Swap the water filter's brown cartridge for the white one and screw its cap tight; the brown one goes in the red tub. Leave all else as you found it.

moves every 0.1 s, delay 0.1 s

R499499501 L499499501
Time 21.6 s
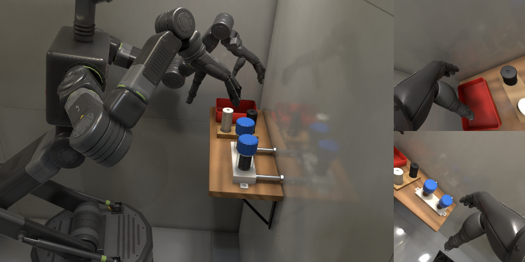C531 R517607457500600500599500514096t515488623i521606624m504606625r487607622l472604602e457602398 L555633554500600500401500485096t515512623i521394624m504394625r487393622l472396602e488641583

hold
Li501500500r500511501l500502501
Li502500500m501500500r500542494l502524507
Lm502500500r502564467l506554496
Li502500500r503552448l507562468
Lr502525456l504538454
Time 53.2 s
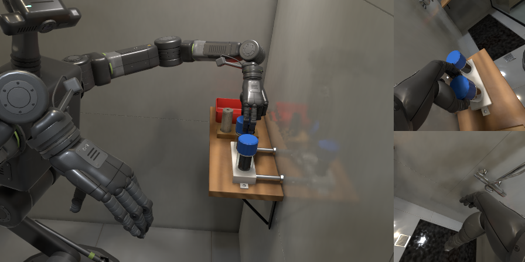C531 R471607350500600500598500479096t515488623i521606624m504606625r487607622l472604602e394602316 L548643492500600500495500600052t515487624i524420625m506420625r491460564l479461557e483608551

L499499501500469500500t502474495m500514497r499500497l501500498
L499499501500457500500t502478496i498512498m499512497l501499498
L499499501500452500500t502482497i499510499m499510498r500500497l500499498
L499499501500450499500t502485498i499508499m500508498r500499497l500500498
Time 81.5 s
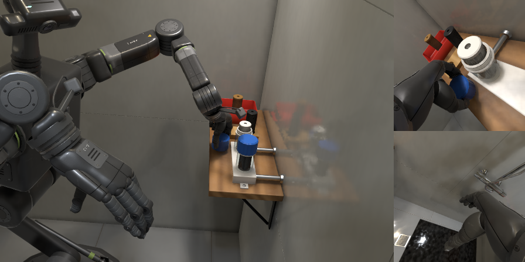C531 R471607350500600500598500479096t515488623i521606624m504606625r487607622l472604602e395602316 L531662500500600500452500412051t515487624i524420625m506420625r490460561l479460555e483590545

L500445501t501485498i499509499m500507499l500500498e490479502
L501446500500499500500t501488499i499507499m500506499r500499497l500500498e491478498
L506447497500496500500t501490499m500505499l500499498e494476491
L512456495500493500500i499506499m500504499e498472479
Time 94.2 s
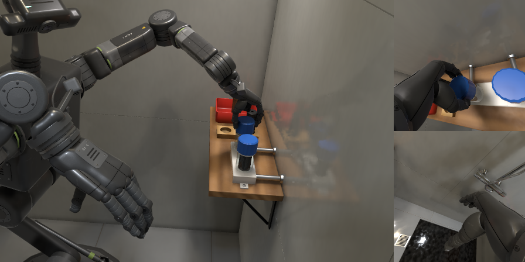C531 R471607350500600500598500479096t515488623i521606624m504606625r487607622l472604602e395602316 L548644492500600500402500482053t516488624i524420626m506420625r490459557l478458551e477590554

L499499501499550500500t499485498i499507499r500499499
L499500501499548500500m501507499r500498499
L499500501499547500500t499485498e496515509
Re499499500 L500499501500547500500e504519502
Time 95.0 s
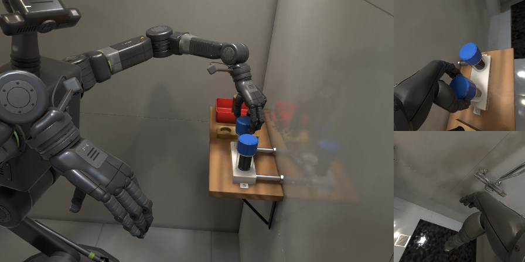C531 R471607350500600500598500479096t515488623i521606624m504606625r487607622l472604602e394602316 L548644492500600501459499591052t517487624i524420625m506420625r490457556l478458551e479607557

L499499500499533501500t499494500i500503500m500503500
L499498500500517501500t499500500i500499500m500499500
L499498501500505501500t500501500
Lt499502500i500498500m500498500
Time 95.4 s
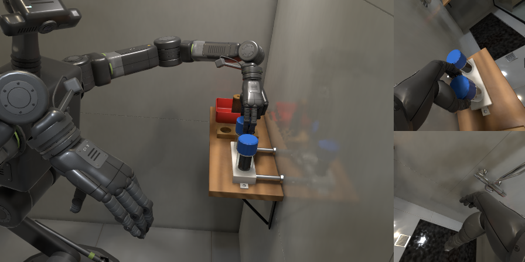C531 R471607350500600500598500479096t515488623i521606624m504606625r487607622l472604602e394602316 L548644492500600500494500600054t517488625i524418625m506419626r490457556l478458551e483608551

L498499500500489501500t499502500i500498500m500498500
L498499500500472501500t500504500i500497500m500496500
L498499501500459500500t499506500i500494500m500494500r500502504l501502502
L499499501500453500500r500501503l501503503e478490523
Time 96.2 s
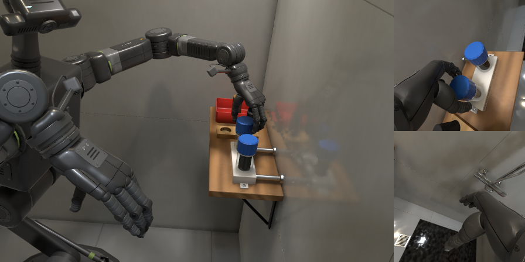C531 R471607350500600500598500479096t515488623i521606624m504606625r487607622l472604602e394602316 L548644492499600500420500560069t516495625i524411625m506411626r490459562l478461556e474603562

L499498500500448500500r500500502l501500502e510484486
L500498500500445499500r500500502
L500498500500443499500r500500502l500500502
L499499500501442500500e526485462
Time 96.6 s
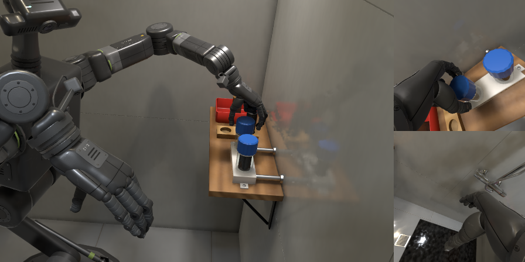C531 R471607350500600500598500479096t515488623i521606624m504606625r487607622l472604602e394602316 L548644492500600499400500493069t515495625i524411625m506411626r490459565l479461558e479598554

L499499500500442501500r500501501l500500501
L499499501500442501500
L499499501500443501500e524492451
L498499500501447501500e518484451
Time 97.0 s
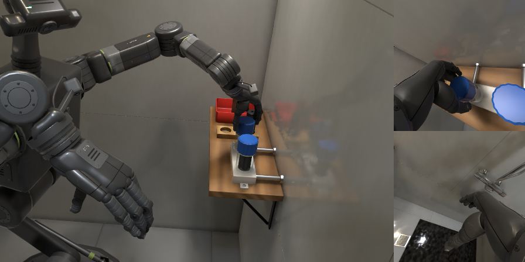C531 R471607350500600500598500479096t515488623i521606624m504606625r487607622l472604602e395602316 L548644492500600499433500425069t515495625i524411625m506411626r490460566l478461559e488594537

Re499499500 L498499500501452501500t500499500i500501500m500502500e511477451
L499499500501467500500t500494500i500507500m500507500e506483465
Lt500497500i500502500m500503500
L499500502t500490500i499505500m500505499r500500499l501500499
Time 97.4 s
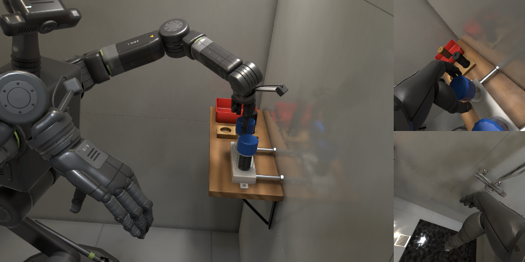C531 R471607350500600500598500479096t515488623i521606624m504606625r487607622l472604602e394602316 L548644491500600500483500401062t515492625i524415625m506415626r490460566l478461560e490588524

Lt500498500m500503500r500499500l501500500
Lt500497500i500505500m500505500
Lt499502500i500505500m500504500r500500501
Lt500492499i500503500r500500499
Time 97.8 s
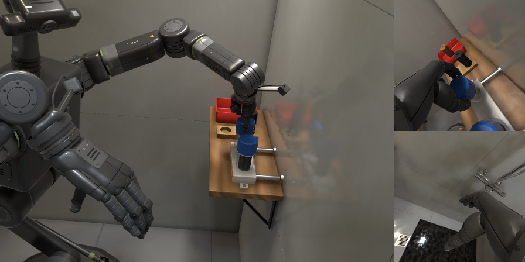C531 R471607350500600500598500479096t515488623i521606624m504606625r487607622l472604602e394602316 L548644492500600500483500401055t515490625i524419626m506419626r490460566l479461559e490588524

L499500501499506500500t501480497i499508499m500509498r500500497l500500498
L499500500499521500500t502468493i499513498m499514496
L499499501500537500500t502472494r500500497l501500497e487493529
L500499502500549500500t501473495i499515498m500515497r500500497
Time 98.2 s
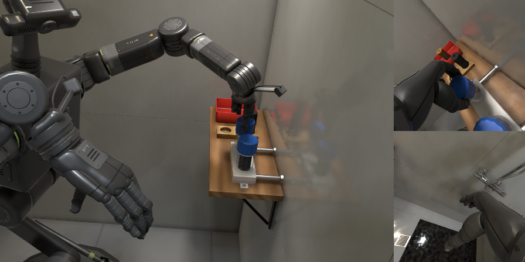C531 R471607350500600500598500479096t515488623i521606624m504606625r487607622l472604602e394602316 L548644492500600500459500409051t516486624i523420625m506420625r490460563l479461557e488587530

L500499502500554500500t501477496i499513498m500513497l501500497
L500499501499557500500t500481497i500510499m501511498r500500497e476507549
L499500501499558500500t500484498i500508499m500508498r500500497l500500498
L499500501499557500500t500487499i500506500m500507499l500500498e475513542
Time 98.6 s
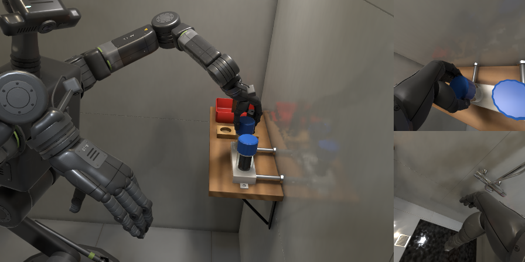C531 R471607350500600500598500479096t515488623i521606624m504606625r487607622l472604602e394602316 L548644492499600500408500461052t516487624i524420625m506421625r491460560l479461554e480588548

L499500501500557500500t500489499i499505500m500506499r500499497l500499498
L499500501500554500500
L499500501499552500500t499488499r499499498l500499499
L499500501499548500500t499486499i500507500m500507499r499499499l500499499e492516513
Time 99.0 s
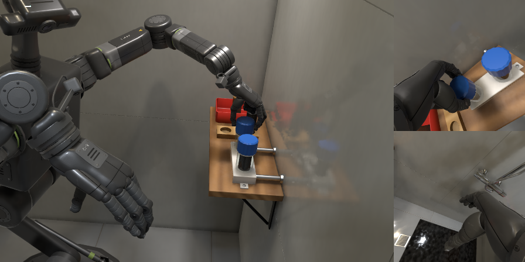C531 R471607350500600500598500479096t515488623i521606624m504606625r487607622l472604602e394602316 L548644492500600501406499533053t516488624i523420626m506420625r490459557l479460552e474595560

L499500501499547500500t499485498i500507499
L499499500500547500500m500508498r500498499l500499499e509522497
L500500501500549500500e516532491
L500500501499549501500
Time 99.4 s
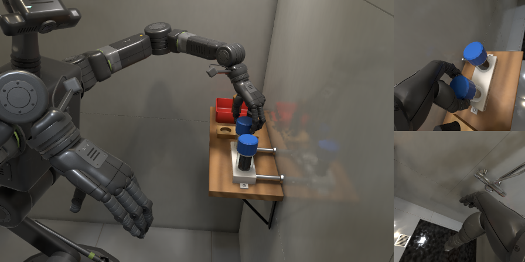C531 R471607350500600500598500479096t515488623i521606624m504606625r487607622l472604602e394602316 L548644492500600501444500583052t516488624i524420625m506421625r490457556l478459551e476604560

L499500501499547501500
L499499500500540500500t499490499i499505499m500505499
L499499500500525500500t500498500i500501500m500501500
L499498501t500501500i500499500m500499500
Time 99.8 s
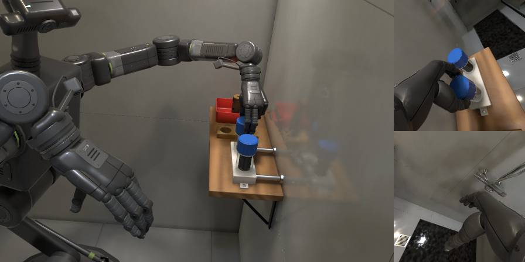C531 R471607350500600500598500479096t515488623i521606624m504606625r487607622l472604602e394602316 L548644492501600500493500600053t517488624i524419625m506420625r490457556l478459551e483608552

Lt499501500i500499500
L498498501500495501500t499502500i500499500m500498500
L499499500500481500500t499503500i500498500m500498500
L499499500500466500500t499507500i500493500m500493500r500501502l500501501
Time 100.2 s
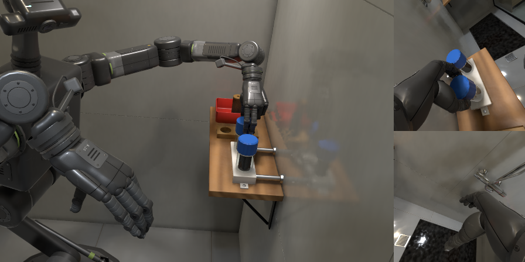C531 R471607350500600500598500479096t515488623i521606624m504606625r487607622l472604602e394602316 L548644492500600500485500599058t516490624i524417625m506418625r490457556l478459551e482608553

L498499501500455500500i500494500r500503503l501503503
L498499501500452500500t499504500r500502506l500502505
L499499500500451500500r500501504
L499499499499452500500r500500503l500500502
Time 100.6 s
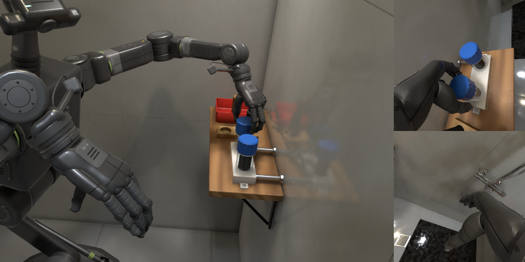C531 R471607351500600500598500479096t515488623i521606624m504606625r487607622l472604602e394602316 L548644492500600501430499572069t515496625i524411625m506412625r490460561l478461555e475606561

L499499499499450500500r500500502l501500502e498484499
Re503502500 L499499500500449500500t500499500r500500502
L500498500500447500500r500500502
L500498500500444500500r500500502l500500502
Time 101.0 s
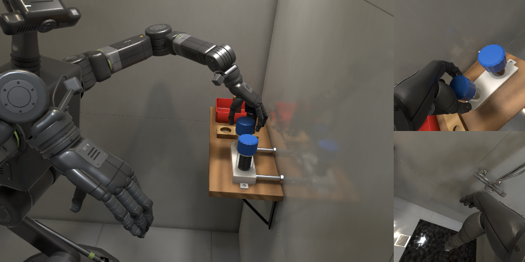C531 R471607350500600500598500479096t515488623i521606624m504606625r487607622l472604602e395602316 L548645492499600500401499512069t515495624i524411625m506411625r490460563l479461557e476600559

L500498500500443500500r500500502
L500498500501441500500r500500502e527487459
L499499500501442500500l500500501
L499499500501441500500e525489451
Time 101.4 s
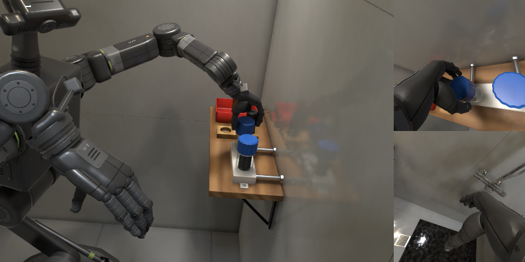C531 R471607350500600500598500479096t515488623i521606624m504606625r487607622l472604602e395602316 L548644492500600499420500440069t515495624i524411625m506411625r490460566l478461559e485596544

L498500500500443501500e521485449
Re499500500 L499499501500449501500e513476451
L498498501500460500500t500496500i500505500m500504500e507476459
L498499501500477500500t500490500m500510500
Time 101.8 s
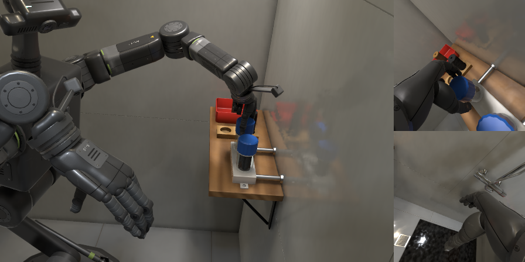C531 R471607350500600500598500479096t515488623i521606624m504606625r487607622l472604602e394602316 L548644492500600500476500403067t515495624i524412625m506412625r490460566l478461559e490588526

L499499501t500490500i500505500m500505500
Lt500496500i500505500m500505500
Lt500502500i500505500m500499500
L499500501t500493499m500504499
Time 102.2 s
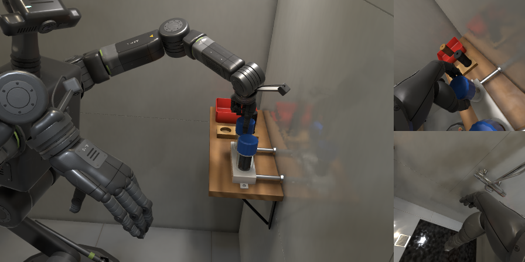C531 R471607350500600500598500479096t515488623i521606624m504606625r487607622l472604602e394602316 L548644492500600500484500401056t515489625i524419625m506418625r490460566l478461559e490588524

Lt501479497i499508499m500509498r500500497l501499498
Lt502468493i498514498m500515496
Lt502471494l501499497
L499499501500506500500t501475495m500515497r500500497
L499499502500521500500t501478497i499512499m500513498l500500498
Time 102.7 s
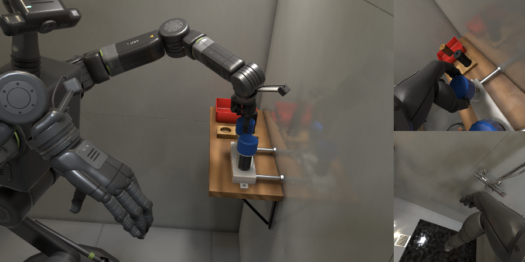C531 R471607350500600500598500479096t515488623i521606624m504606625r487607622l472604602e394602316 L548644491500600500483500401051t516486624i524420625m506419625r490460563l479460557e490588524

L499500502500537500500t500481497i500510499m500511498r500500497l500500498e488495529
L499500502500549500500t500484498i500508500m500509499r500500497l500500498
L499500501500555500500t500487499i499506500m500507499l500499498e478498545
L499500501500557500500t499488499i499505500r500499497l500499498
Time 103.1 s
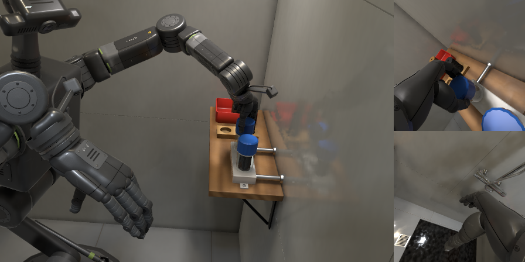C531 R471607350500600500598500479096t515488623i521606624m504606625r487607622l472604602e394602316 L548644492500600500437500422052t516487624i524420625m506420625r490460560l479460554e485586538

L499500501499558500500t499489499m500506499l500499498
L499500501499558500500t499488499l500499498e475516544
L499500501499557500500i500506499m500507499r499499499
L499500501500553500500t500487498r499499499
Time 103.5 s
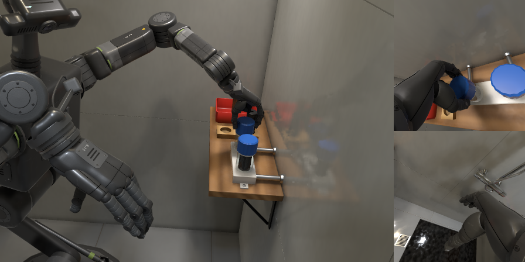C531 R471607350500600500598500479096t515488623i521606624m504606625r487607622l472604602e394602316 L548644492499600500401500489053t515487625i524420626m506420625r491459557l478459552e476591555

L500500501499550500500t500486498l500500499e487516520
L500500501499548500500r500499499
L500500501499547500500t500485498i499507499m500508498
L500500501499547500500e507526500
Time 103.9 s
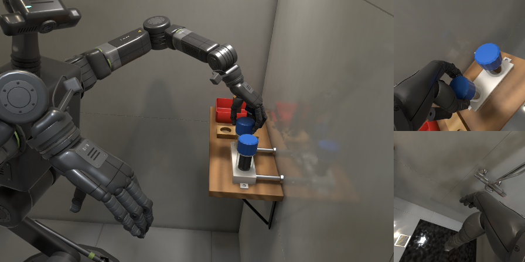C531 R471607350500600500598500479096t515488623i521606624m504606625r487607622l472604602e395602316 L548645492500600500416499554052t516487624i524420625m506420625r490458556l478458551e473597561

L500500501499548500500e513533494
L500500501499549500500e521531484
L500500501500547500500t499484498
L499500501500542500500t499489499i499505500m500506499
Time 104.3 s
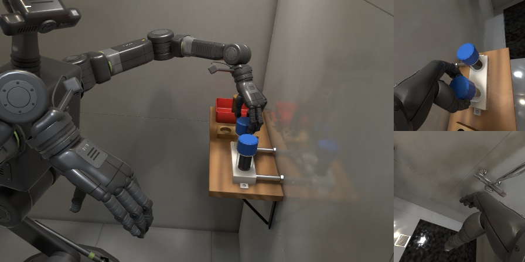C531 R471607350500600500598500479096t515488623i521606624m504606625r487607622l472604602e394602316 L548645492500600500465500594052t516487624i524420625m506420625r490457556l478458551e480608556

L499499501500526500500t499497500i500502500m500502500
L500499501500511500500t500501500i500499500m500499500
Lt500501500i500499500
L499499501500497500500t499502500i500498500m500498500
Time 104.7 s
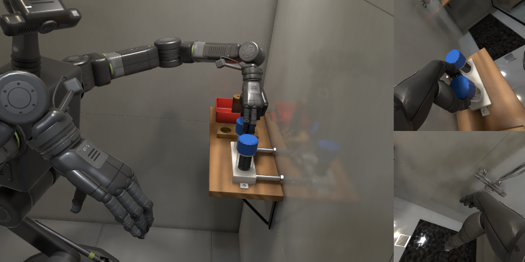C531 R471607350500600500598500479096t515488623i521606624m504606625r487607622l472604602e394602316 L548645492500600500495500600055t517489624i524419625m506419625r490457556l478458551e483609551

L499499501500482500500t499503500i500498500m500498500
L499499501500466500500t499506500i500494500m500494500r500501502l500501501
L499498501500455500500i500494500m500494500r500501504l500501504e478492525
L498498500500452500500t499504500l500501503
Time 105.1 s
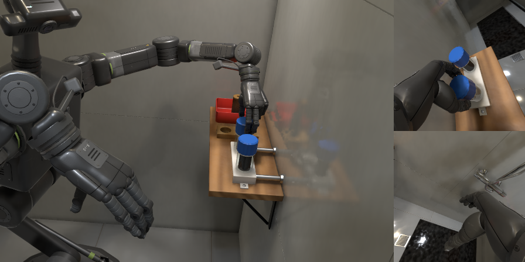C531 R471607350500600500598500479096t515488623i521606624m504606625r487607622l472604602e394602316 L548645492500600500466500594063t516493624i524415625m506415625r490458557l478459551e478608558

L499498500500451500500r500501506l501501505
L499499499499452500500
L500499499499451499500r500501505l500500503e497485500
L499499500500449500500r500501503l500500502
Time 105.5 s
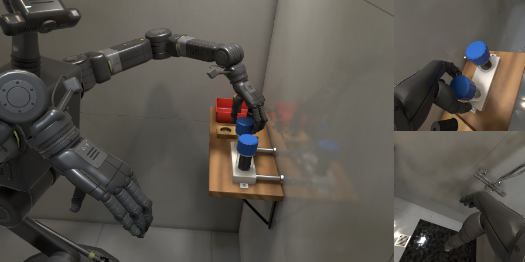C531 R471607350500600500598500479096t515488623i521606624m504606625r487607622l472604602e394602316 L548645492499600500416499554069t515496624i524412625m506412625r490459563l478460557e474603562

L499498500500447500500r500500502l500500502
L499499500500444500500r500500501
L500499500500442500500e525487466
L500499500501442500500l501501501
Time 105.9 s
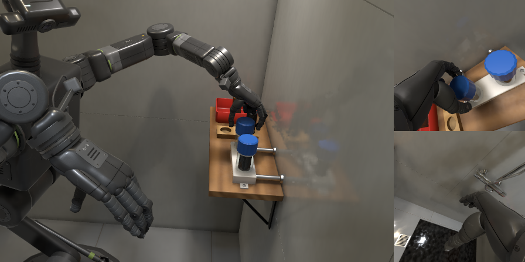C531 R471607350500600500598500479096t515488623i521606624m504606625r487607622l472604602e394602316 L548645492500600499401500486069t515496624i524412625m506412625r490460566l478460559e480598553

L500499501501442500500e527489455
L499499500501442500500e526491451
L498499500500443501500e521483449
L498499500500447501500e515477450
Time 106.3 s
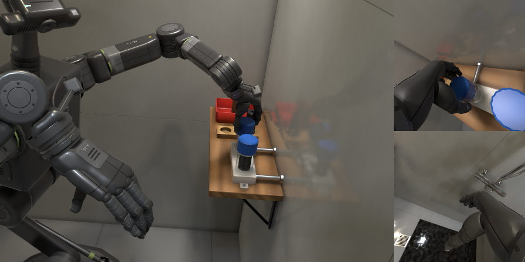C531 R471607350500600500598500479096t515488623i521606624m504606625r487607622l472604602e394602316 L548645492501600500439500421069t515496624i524412625m506412625r490460566l479461560e489593535

Re501501500 L499498501500458500500t500496500i500505500m500504500e509477457
L498498501500476500500t500491500i500506500m500505500
L498501502t500490500m500505500
Lt500496500i500505500m500505500
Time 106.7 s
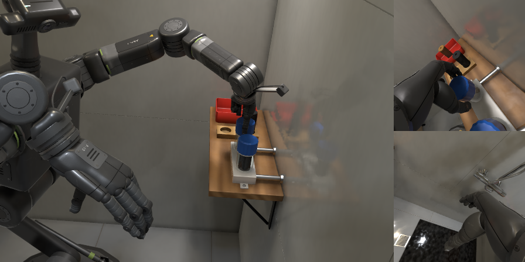C531 R471607350500600500598500479096t515488623i521606624m504606625r487607622l472604602e395602316 L548645491500600500483500401059t515490624i524416625m506415625r490460566l479461560e490588524

L499500502500500500500t500497500i500505500m500505500
L499500501t500499500i499501500m500501500
Lt501485499i499505500m500505499r500500498l500500498
Lt501473496i499511499m500510498r500500497l500500497
